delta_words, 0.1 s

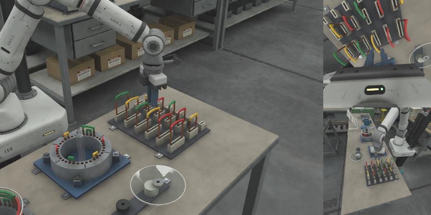R -13 664 1085, -1 100 1, 49 1 -87, 19. Camera 1675, 2 54 84, 100 -3 0

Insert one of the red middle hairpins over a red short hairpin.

R right 52 down 5 away 21 ccw 10
